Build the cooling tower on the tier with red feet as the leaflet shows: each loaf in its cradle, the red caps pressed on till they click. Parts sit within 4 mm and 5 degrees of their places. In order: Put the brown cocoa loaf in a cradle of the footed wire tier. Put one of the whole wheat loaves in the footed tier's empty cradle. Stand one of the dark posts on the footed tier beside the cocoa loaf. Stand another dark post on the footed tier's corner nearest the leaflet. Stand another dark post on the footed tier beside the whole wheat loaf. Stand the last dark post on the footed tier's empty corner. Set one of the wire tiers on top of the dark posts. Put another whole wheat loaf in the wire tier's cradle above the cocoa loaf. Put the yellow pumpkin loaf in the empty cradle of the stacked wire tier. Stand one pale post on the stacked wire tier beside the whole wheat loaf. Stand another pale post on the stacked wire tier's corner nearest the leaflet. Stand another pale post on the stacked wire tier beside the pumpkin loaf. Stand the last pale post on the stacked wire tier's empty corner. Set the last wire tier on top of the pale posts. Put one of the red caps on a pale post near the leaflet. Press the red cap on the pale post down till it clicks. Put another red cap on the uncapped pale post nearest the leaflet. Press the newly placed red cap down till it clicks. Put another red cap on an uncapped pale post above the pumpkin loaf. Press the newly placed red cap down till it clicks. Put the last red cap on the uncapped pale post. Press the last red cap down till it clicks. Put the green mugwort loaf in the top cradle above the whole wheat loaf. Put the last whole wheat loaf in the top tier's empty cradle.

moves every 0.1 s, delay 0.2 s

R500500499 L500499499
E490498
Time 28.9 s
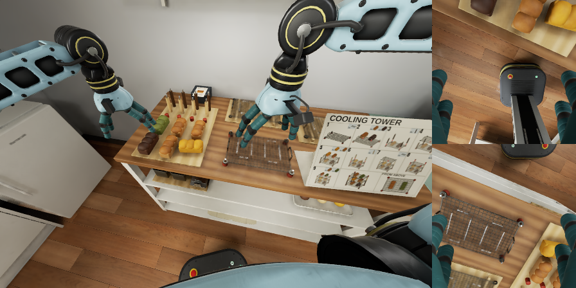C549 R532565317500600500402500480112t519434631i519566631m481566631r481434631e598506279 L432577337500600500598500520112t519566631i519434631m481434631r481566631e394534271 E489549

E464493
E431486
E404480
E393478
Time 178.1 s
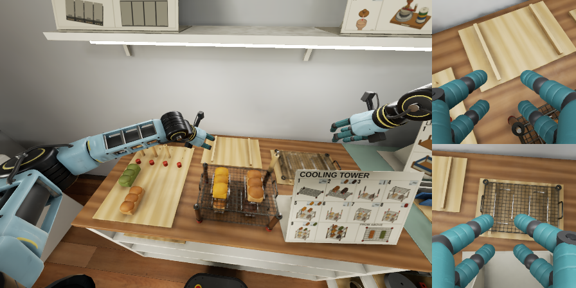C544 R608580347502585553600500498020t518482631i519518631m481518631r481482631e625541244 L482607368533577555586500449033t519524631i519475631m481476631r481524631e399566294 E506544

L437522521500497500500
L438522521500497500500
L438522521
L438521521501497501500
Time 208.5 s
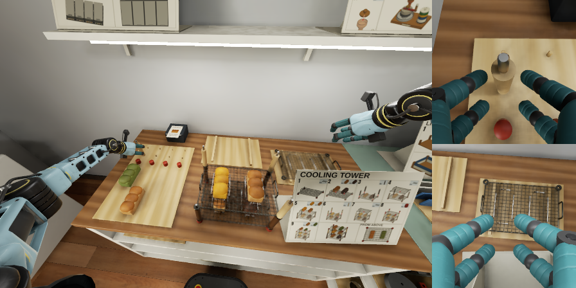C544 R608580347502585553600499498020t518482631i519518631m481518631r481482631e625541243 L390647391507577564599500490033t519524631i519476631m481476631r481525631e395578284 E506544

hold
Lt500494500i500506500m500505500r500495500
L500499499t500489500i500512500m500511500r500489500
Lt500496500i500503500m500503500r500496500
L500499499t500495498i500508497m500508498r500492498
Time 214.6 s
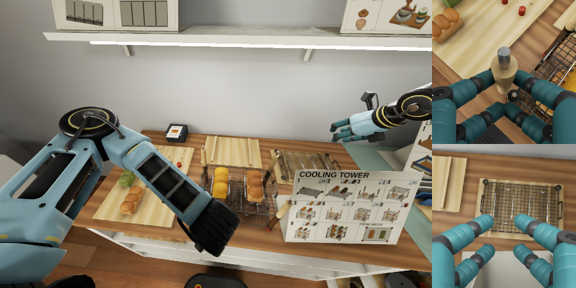C544 R608580347502585553600500498020t518482631i519518631m481518631r481482631e624541244 L479609301464576553583500556014t519515630i519485630m481495627r481506627e435549310 E506544

L506501500e508495500
L506501500e508493500
L505501499e507495500
L505501499e507494500
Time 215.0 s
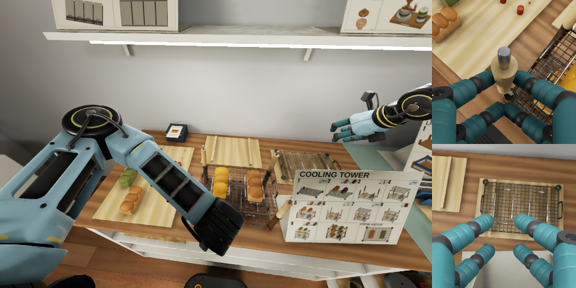C544 R608580347502585553600500498020t518482631i519518631m481518631r481482631e624541244 L482609302464576553583500556014t519515630i519485630m481495627r481506627e438547310 E506544

L505501499e507495500
L504502499e506494500
L502503499e506492499
L500504499e505491499
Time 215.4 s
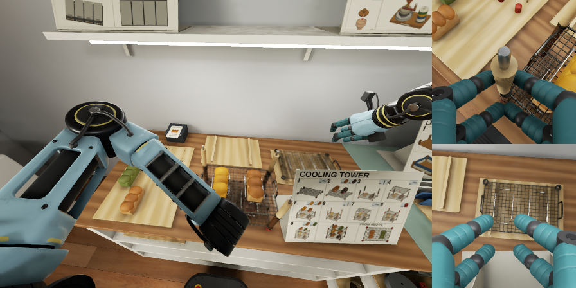C544 R608580347502585553600500498020t518482631i519518631m481518631r481482631e624541244 L484610302464576553583500556014t519515630i519485630m481495627r481506627e441545310 E506544

L499504499e504491499
L499504499e504491499
L499504499e503491499
L499504499e506491498
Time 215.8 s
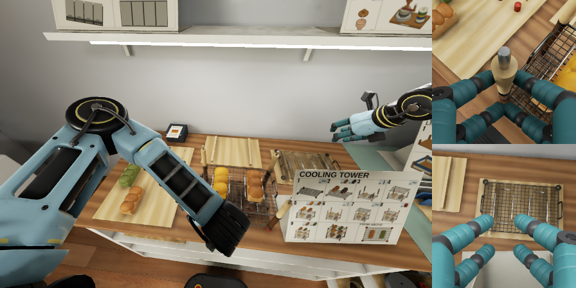C544 R608580347502585553600500498020t518482631i519518631m481518631r481482631e624541244 L484612302464576553583500556014t519515630i519485630m481495627r481506627e443543309 E506544

L499505499e506492498
L499505499e504492499
L498505499e505492498
L498505499e505492498
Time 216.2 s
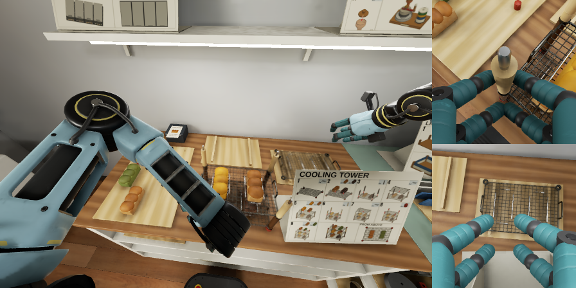C544 R608580347502585553600500498020t518482631i519518631m481518631r481482631e624541244 L484614302464576554583500556014t519515630i519485630m481495627r481506627e445540309 E506544

L499505499e506492498
Le505494498
hold
hold
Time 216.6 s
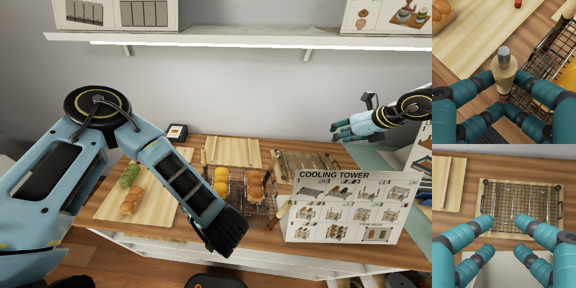C544 R608580347502585553600500498020t518482631i519518631m481518631r481482631e624541244 L484615302464576554583500556014t519515630i519485630m481495627r481506627e447537308 E506544

hold
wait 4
Rt500497500i500503500m500503500r500497500 Lt500488496i500518493m500509496r500491496
L498501499t500495498i500508497m500504498r500496498e502496499
Ri500503500r500497500 Lt500501500i500499500m500499500r500501500
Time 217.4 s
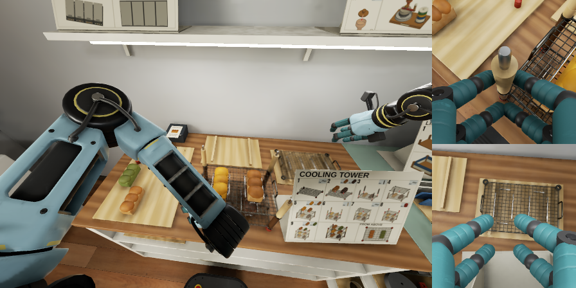C544 R608580347502585553600500498021t518481631i519519631m481519631r481481631e624541244 L484615302464576554583500556014t519515630i519485630m481495627r481506627e447536308 E506544

Lt500503500i500497500m500497500r500503500
Rm500501500 Lt500504500i500496500m500496500r500504500
R497499499 L499498500t500507500i500493500m500490502r500510502
R492499500499500500500 L499487499t500505501i500495501m500488503r500512503e498486496
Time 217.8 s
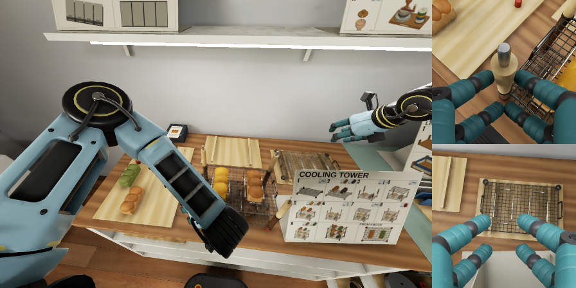C544 R608580347502585553600500498026t518479631i519521631m481521631r481479631e624541244 L484616302464576553583500556020t519518630i519482631m481492627r481509627e448536307 E506544

R486500502499501500500 L499473499m500489503r500511503e494475493
R479501504498501500500 L499457501i500499500m500492502r500507502e489459486
R473501505497501500500 L498447505r500504501e480458484
R470501505497501500500 L497447510498504500500e470465484
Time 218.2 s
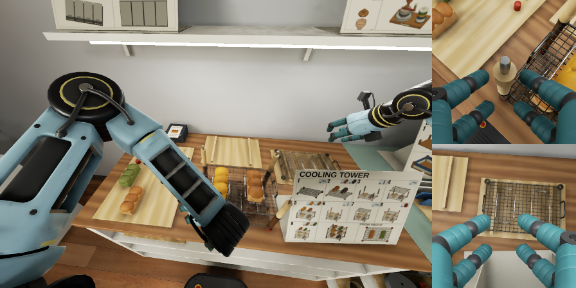C544 R604581348502586552600500497027t518479631i519522631m481521631r481479631e623540246 L484608302464577554583500556030t519523631i519477631m481480630r481521630e446528305 E506544

R469501506497502500500 L496453516496509499500
R469501506497502500500 L495463522493514498500r500501500
R469501506496502500500 L495470527492517498500
R469502506 L495474534491518498500m500499500
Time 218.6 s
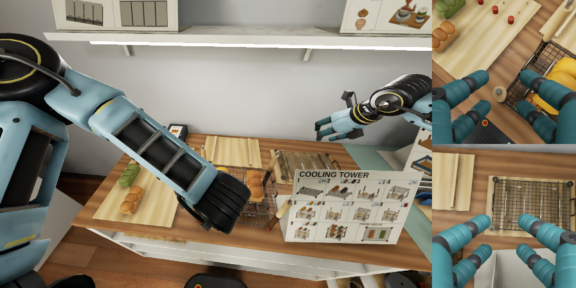C544 R594581351503588548600499495027t518479631i519522631m481521631r481479631e620536253 L484591307470579553587501548030t519523631i519477631m481478631r481522631e433518300 E506544

R469502506497501501500 L496476541491519498500
R469502506497501501500 L497478549491519498500
R469501506496501501500 L497479555492518498500
R470502506496501500500 L498481559493517498500
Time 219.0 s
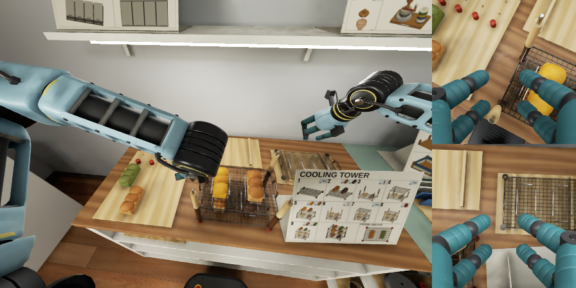C544 R584582353503590544600500493027t518479631i519522631m481521631r481479631e616533260 L483583321483586548596503528030t519523631i519477631m481477631r481523631e417520297 E506544

R470502506497502500500e482490521 L498482560494516498500
R470502506497502500500e481490521 L499484561494515498500
R470501505497501501500e480491521 L500485560494514498500
R469501505497501501500 L500488559494515498500
